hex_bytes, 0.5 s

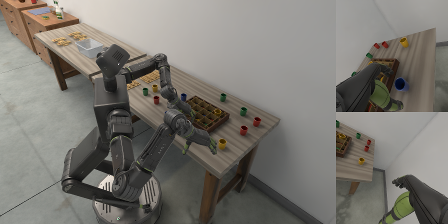R 121 721 665, 0 100 0, 98 0 22, 96, tips 15 -12 123, 21 106 124, 4 106 125, -13 107 122, -28 104 102. L 97 919 1094, 0 100 0, -100 0 3, 77, tips 15 -1 125, 24 -93 126, 6 -92 125, -10 -40 66, -21 -39 59. Base. Camera 1012, 0 62 79, 100 0 0

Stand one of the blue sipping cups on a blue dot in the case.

80080080080080080000080080080080080080080080080080080080080080080085675E9707E37FB7FE86580072B8018008E580180090E802800800800800800800800800800
